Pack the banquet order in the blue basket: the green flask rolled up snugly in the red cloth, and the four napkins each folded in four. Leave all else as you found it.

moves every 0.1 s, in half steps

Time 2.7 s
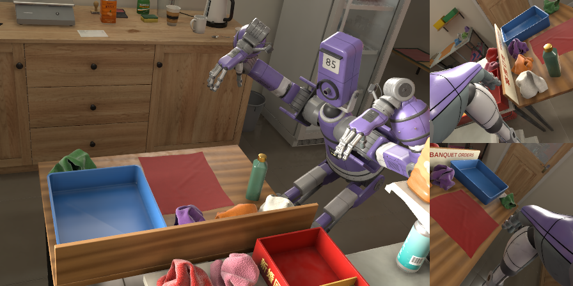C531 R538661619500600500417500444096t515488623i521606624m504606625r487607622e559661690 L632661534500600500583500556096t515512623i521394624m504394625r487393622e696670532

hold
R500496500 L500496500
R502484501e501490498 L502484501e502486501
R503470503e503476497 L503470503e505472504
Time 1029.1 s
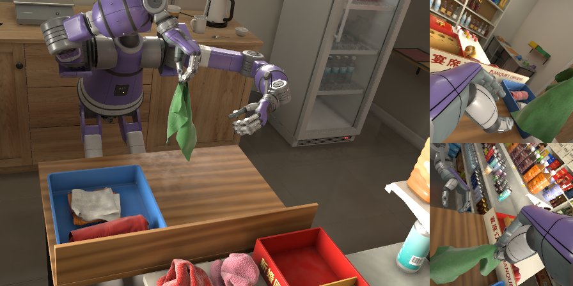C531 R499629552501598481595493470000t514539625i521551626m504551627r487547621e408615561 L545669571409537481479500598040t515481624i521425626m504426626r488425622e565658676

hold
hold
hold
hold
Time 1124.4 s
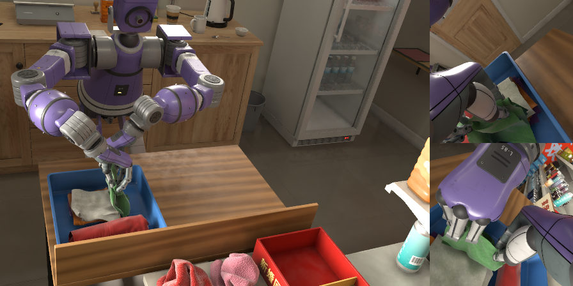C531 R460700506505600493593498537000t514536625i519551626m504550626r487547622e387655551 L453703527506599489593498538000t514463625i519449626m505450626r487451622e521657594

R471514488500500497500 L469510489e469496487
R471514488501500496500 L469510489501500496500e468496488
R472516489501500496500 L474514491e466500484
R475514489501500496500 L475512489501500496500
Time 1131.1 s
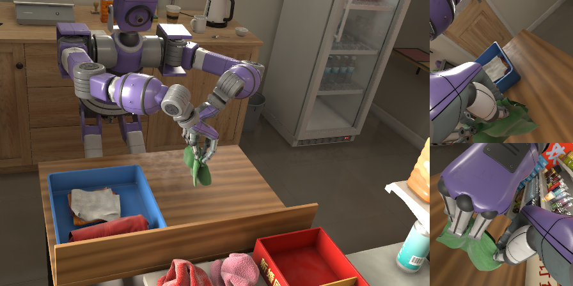C531 R521687538503600492593500537000t515536625i519551626m504550626r487547622e430645557 L513687558504599489593500537000t514463625i519449626m505450626r487451622e559654635

R545524521 L546522524
R543524521 L544524522
R540524518 L540522521
R538526520 L538524520
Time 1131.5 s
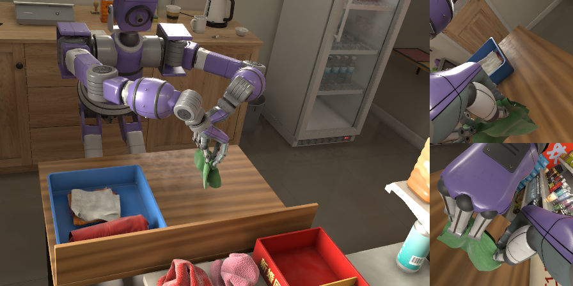C531 R530691542503600492593500537000t515536625i519551626m504550626r487547622e438648561 L522692562505599489593500537000t514463625i519449626m505450626r487451622e562656642

R537526519 L537524519
R534524516 L532524518
R531522513 L529522515
R518514507 L518514510
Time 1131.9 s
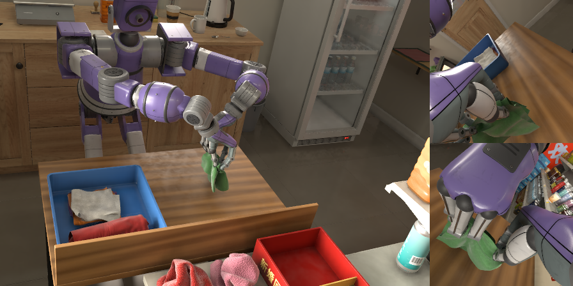C531 R536696545503600492593500537000t515536625i519551626m504550626r487547622e446651566 L529696565504599489593500537000t514463625i519449626m505450626r487451622e563658647

L507504504
hold
hold
hold
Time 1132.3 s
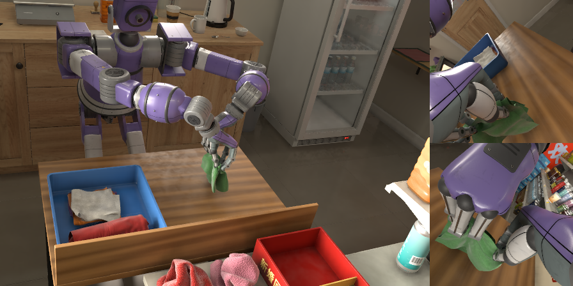C531 R537696546503600492593500537000t515536625i519551626m504550626r487547622e447651567 L529697566505599489593500537000t514463625i519449626m505450626r487451622e563659648

hold
hold
hold
hold
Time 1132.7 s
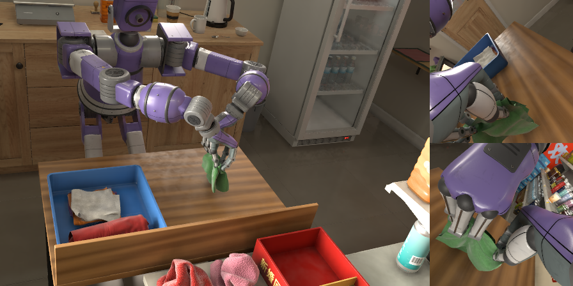C531 R537696546503600492593500537000t515536625i519551626m504550626r487547622e447651567 L529697566505599489593500537000t514463625i519449626m505450626r487451622e563659648

hold
hold
hold
hold
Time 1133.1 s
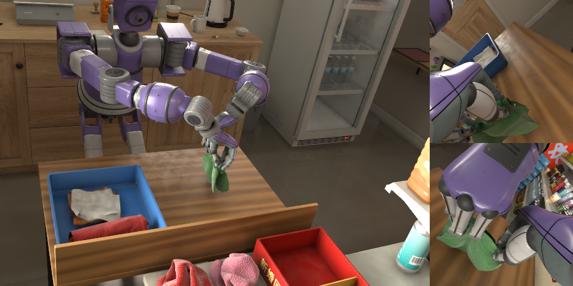C531 R537696546503600492593500537000t515536625i519551626m504550626r487547622e447651567 L529697566505599489593500537000t514463625i519449626m505450626r487451622e563659648

hold
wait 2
R497512497 L496510499
R494522498 L493520499
R491528495e488508490 L490524496
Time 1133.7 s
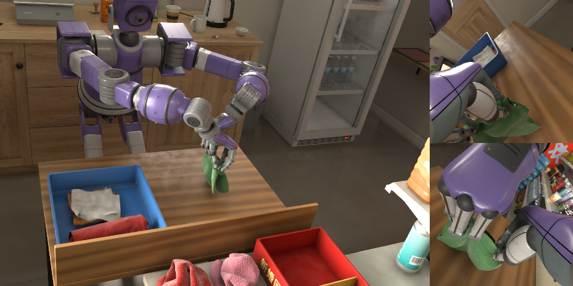C531 R536698545503600492593500537000t515536625i519551626m504550626r487547622e446652566 L529698565505599489593500537000t514463625i519449626m505450626r487451622e563659648

R487528494 L488524495e500502497
R484524491 L484522494
R482520493501500498500 L481518494
R477522490503500497500 L477518493500500497500
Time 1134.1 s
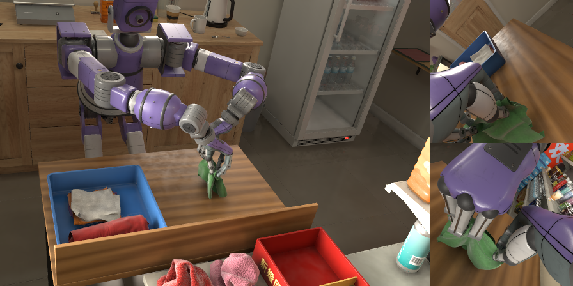C531 R534703544504600492593500537000t515536625i519551626m504550626r487547622e443654564 L526703564505599489593500537000t514463625i519449626m505450626r487451622e563660647

R474520488501500496500 L474518491501500496500
R472518486501500496500 L471518488501500496500
R471518488 L469518489503500497500
R471520488503500497500 L472518489501500496500
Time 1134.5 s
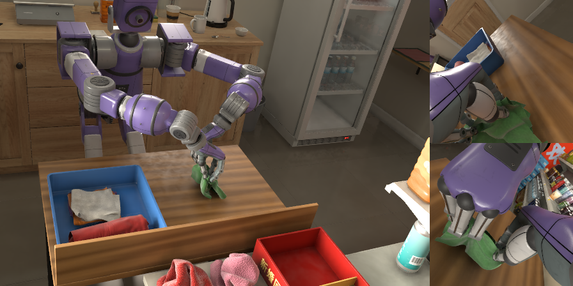C531 R528707542506600493593497537000t515536625i519551626m504550626r487547622e436657559 L521707562507599490593497537000t514463625i519449626m505450626r487451622e562662643

R472520486501500496500 L472520489501500496500
R474522488501500496500 L474520491501500496500
R474522491501498496500 L474520491501500496500
R477522490501498496500 L475520492501500496500
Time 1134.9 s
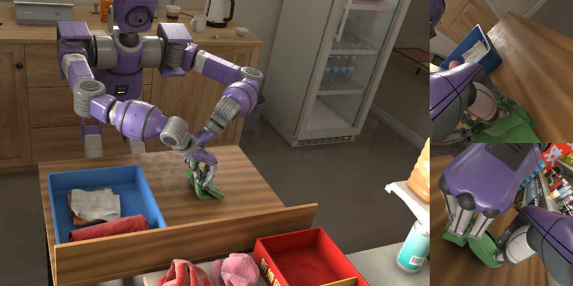C531 R523711540509599494593494537000t515536625i519551626m504550626r487547622e429660557 L516711560510599491593494537000t514463625i519449626m505450626r487451622e560663639

R477520490502500494500 L477520493501500496500
R478520492 L480520493502500494500
R479522490502500494500 L480522493502500494500e493498481
R481522491502500494500e477514493 L480522493502500494500
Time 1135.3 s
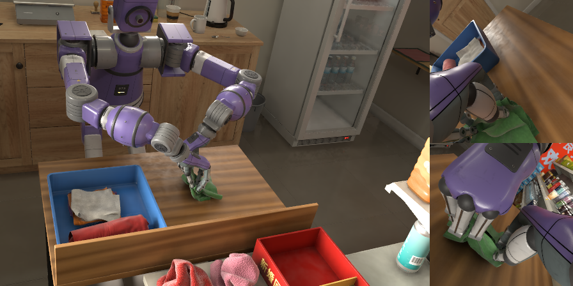C531 R519716538513599495592490537000t515536625i519551626m504550626r487547622e424664555 L512715558514599492592490537000t514463625i519449626m505450626r487451622e559664635

R482520493 L484520494501500496500
R487518494501500496500 L485520495
R488520495 L487520497500498497500
R488520495 L487520497
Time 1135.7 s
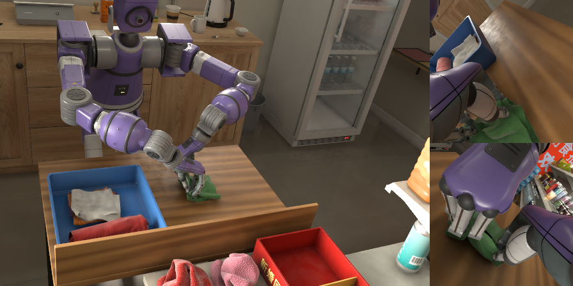C531 R516720537516599497592487537000t515536625i519551626m504550626r487547622e420667554 L509720557516598493592487537000t514463625i519449626m505450626r487451622e557665632

R490518494501500498500 L487518497501500498500
L491512498
R497506497
hold
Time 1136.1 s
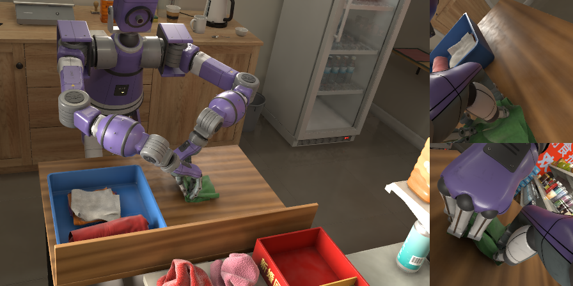C531 R515722537516599497592486537000t515536625i519551626m504550626r487547622e419669554 L507722557517598494592487537000t514463625i519449626m505450626r487451622e556666631

hold
Rt503525490r500501500
Rt502517493i501491496m500498497r500506500 Lt503484494i501507497m500501498r500496500
Rt501501498i502506500m500510500r500511500 Lt502500498i502491501m499490499r500489500
Rt500490499i502516501m500517499r499519500 Lt501511499i502485500m500488498r500485500
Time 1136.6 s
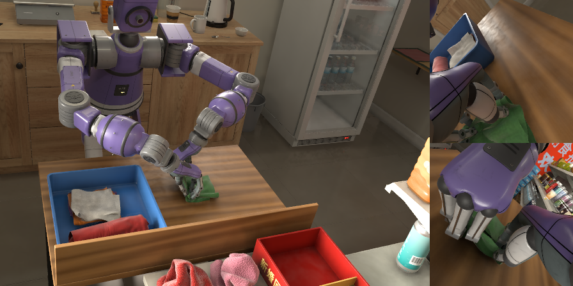C531 R515722536516599497592486537002t515537624i520554626m504556626r487555622e419669554 L507722557517598494592487537002t515462624i520445626m504444625r487444622e556666631

Rt500487500i501519500m500517499r501514500 Lt501514500i501482500m500485499r500483500
Ri501512499m500510499r501510500 Li500489499m500489501r500490499
Ri500503499m500503500r501505500 Lt500504500m500494501
Rt500499500r500503500 Lr500499500
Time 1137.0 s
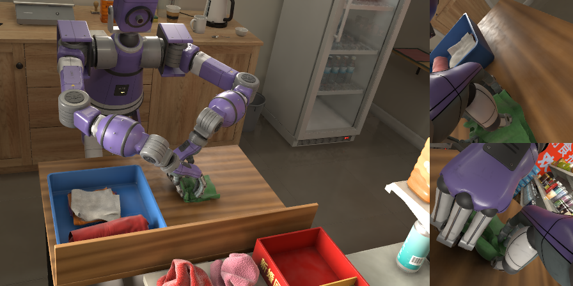C531 R515722537516599497592486537029t515525624i521569625m504569625r488568622e419669554 L507722557517598494592487537028t515475624i521431625m504432625r487431621e556666631

Li500501500
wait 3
R498500499 L498500499
R496498499 L496500499
R494498498 L494498498
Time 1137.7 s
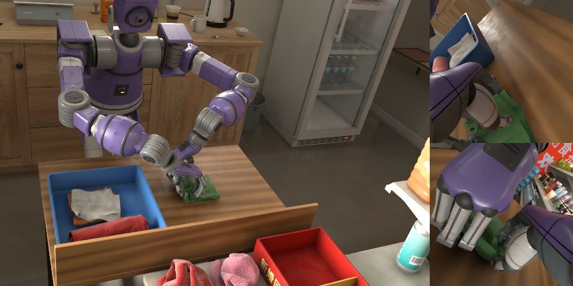C531 R515722536516599497592486537028t515525624i521568625m504568625r488569622e418669554 L507722557517598494592487537028t515475624i521432625m504432625r487431622e556666631

R491496498 L490496496
R490494496 L488494495
R487490494 L488490495
R487486494 L488486495
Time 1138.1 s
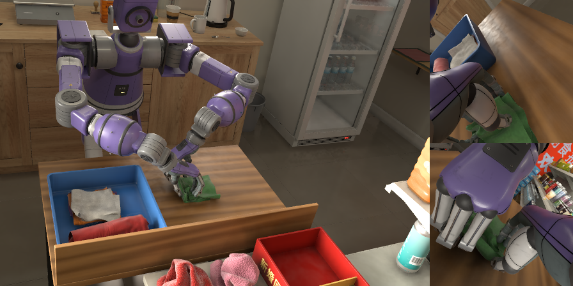C531 R513721536516599497592486537028t515525624i521568625m504568625r488569622e416668553 L505721556517598494592486537028t515475624i521432625m504432625r487431622e556666629

R485482495 L487482494
R487476497 L487476494
R488472495 L488472495
R493468496 L491468498
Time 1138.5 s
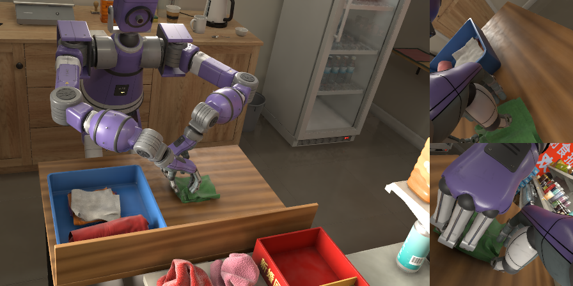C531 R510716535516599497592486537028t515525624i521568625m504568625r488569622e413666552 L502716555517598494592486537028t515475624i521432625m504432625r487431622e555664627

R507458501500498506500e514466499 L505458504497500503500
R520452504499498510500 L519452509496500507500
R533464510498500511500 L534466516496500510500
R540486511499500510500 L544486520498500511500
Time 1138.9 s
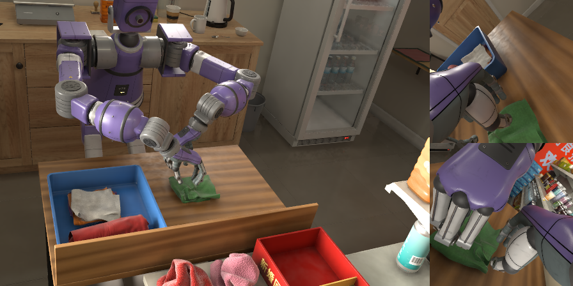C531 R513708535511599497592491538028t515525624i521568625m504568625r488569622e419660553 L505708556513599492592491537028t515475624i521432625m504432625r487431622e557662631

R546498514502500510500 L553498522499500510500e520500547
R550500512502500507500 L558500521499500507500e519498545
R549502514500500506500 L557502523499500507500e516500543
R546506514502500504500 L551506523500500506500
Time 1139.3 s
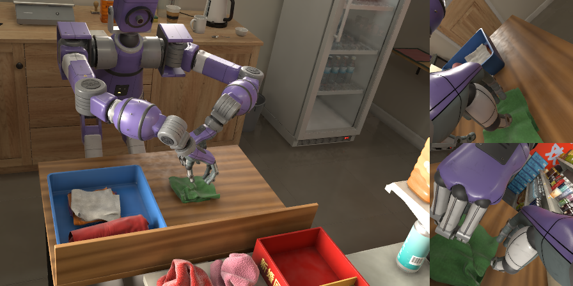C531 R522708538505600498593496538028t515525624i521568625m504568625r488569622e432659558 L516708561507599491593497537028t515475624i521432625m504432625r487431622e561662640

R545514512502500504500 L547516519502500504500
R539528510502500504500 L539528516505500504500
R529528506 L528526511
R519522506502500501500 L518522507
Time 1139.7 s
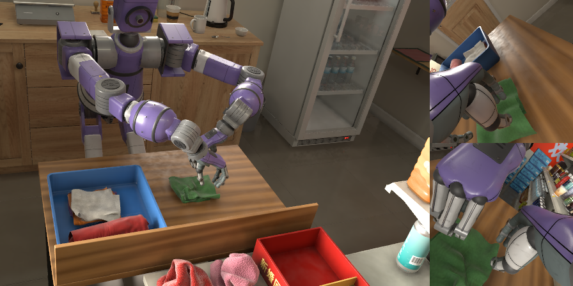C531 R530712540503600499593498538028t515525624i521568625m504568625r488569622e445660566 L524712564504600493593499537028t515475624i521432625m504432625r487431622e562664645

R510518504 L510516504
R510516504502500501500 L509516502502500501500
R509522508503500503500 L509516502
R507528514505500504500 L510516504
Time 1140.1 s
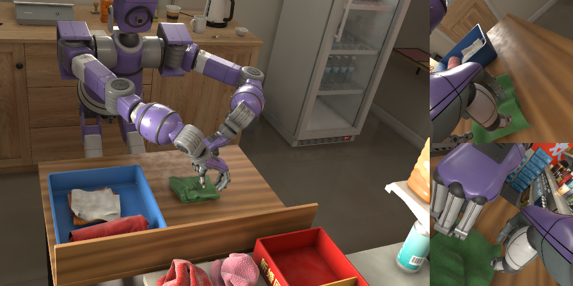C531 R532716541502600501593498538028t515525624i521568625m504568625r488569622e451662571 L526715565503600493593500537028t515475624i521432625m504432625r487431622e562665646

R508518507502500501500e535500536 L509516505
R507500498498500499500e525494527 L506510502
hold
hold
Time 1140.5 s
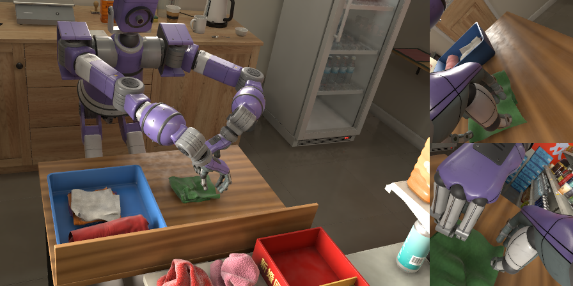C531 R534718542502600501593498537028t515525624i521568625m504568625r488569622e456662576 L528718566503600493593500537028t515475624i521432625m504432625r487431622e562666647

L498500499
hold
hold
R503510497496500499500e495506493 L502510494499500502500
R502522494493500499500e479508482 L505520488497500503500
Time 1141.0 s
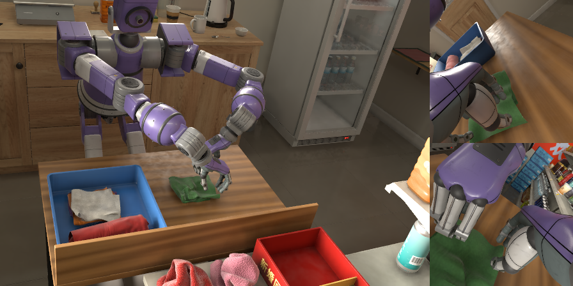C531 R534718542502600500593498538028t515525624i521568625m504568625r488569622e456662576 L527718565503600493593500537028t515475624i521432625m504432625r487431622e562666646

R500526497492500501500e467512468 L506526487498500506500
R498524499492500501500e464510469 L504524490496500505500
R502518501493500496500e468508475 L504520493496498505500
R500518500493500496500 L504516495
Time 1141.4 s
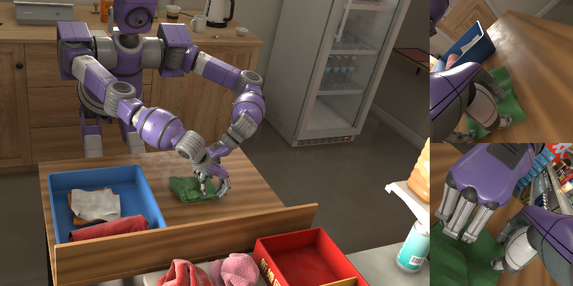C531 R534723541503600494593500538028t515525624i521568625m504568625r488569622e450664570 L528723563499600491593504537028t515475624i521432625m504432625r487431622e561669645

R500514500 L503512497499500502500
R500514500497500500500 L500514500
R500510500 L500510500
R499508502 L499508502
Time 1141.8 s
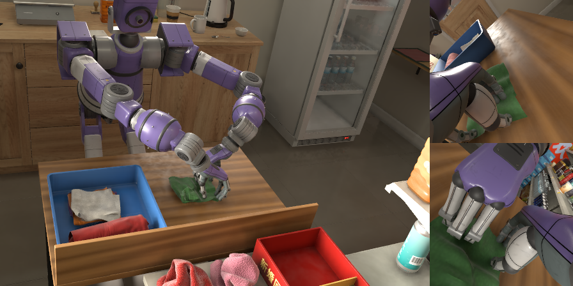C531 R534726541503600492593500537028t515525624i521568625m504568625r488569622e448666569 L529726562499599490593505537028t515475624i521432625m504432625r487431622e561670645

hold
R500506500 L500504500
Lt501500501
hold
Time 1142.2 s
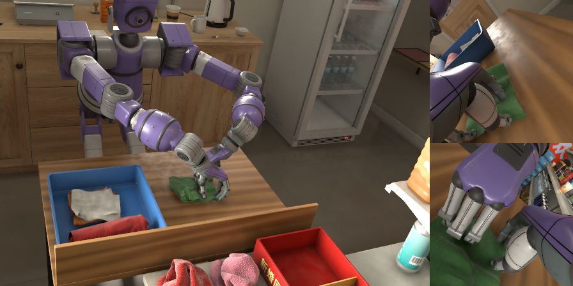C531 R534726541503600492593500537028t515525624i521568625m504568625r488569622e448666569 L528726562499599490593505537028t515475624i521432625m504432625r487431622e561670645

Rt500502500i500498500m500497500r500497500 Lt501499500i500502500m500503500r500503500
Rt500505500i500496500m500495500r500495500 Lt500495500i500504500m500505500r500506500
Rm500495500r500495500 Li500504500m500505500
Ri500496500m500495500r500494500 Li500505500m500505500r500506500
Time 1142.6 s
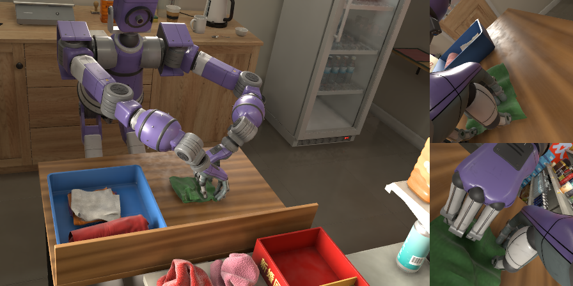C531 R534726541503600492593500537021t514528624i521564625m504564625r488564622e448666569 L529726562499599490593505537021t514472625i521436625m504436625r487437622e561670645

Rt501504500i500496500m500495500r500495500 Lt500494500i500505500m500505500r500506500
Rt501504500i500496500m500495500r500494500 Li500505500m500505500r500506500
Rt501505500i500496500m500495500r500494500 Lt501494500i500505500m500505500r500506500
Rt501505500i500496500m500495500r500494500 Lt501493500i500505500m500505500r500506500
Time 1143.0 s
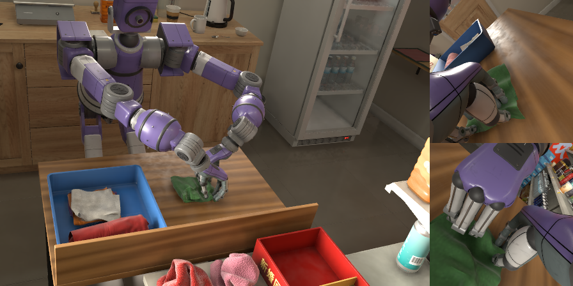C531 R534726541503600492593500537012t515531624i521560625m504557625r488557622e448666569 L529726562499599490593505537011t514468625i521442626m504443625r487444622e561670645

Rt500505500i500496500m500495500r500494500 Lt501493500i500505500m500505500r500506500
Rt500506500i500495500m500495500r500494500 Lt500493499i500506500m500505500r500506500
R500506500t501506500i500495500m500495500r500494500 Lt500493499i500506500m500505500r500506499
Rt501507500i500495500m500494500r500495499 Lt500493500i500507499m500506500
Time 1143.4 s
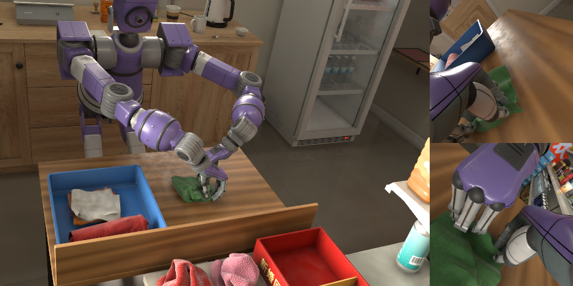C531 R534725541503600492593500537003t514535625i521555626m504552626r488549622e448666569 L528725562499599490593505537001t514463625i521446627m504447626r487451622e561670645

Rt501508499i500494499m500494499 Lt501492500i500508498m500507499
Rt501504499i500494499m500495499 Lt501491497m500504498
Ri500493499 Lt502482494i499512496m500507496
Rt501506499m501498499 Lt503474490i498516494m501510495
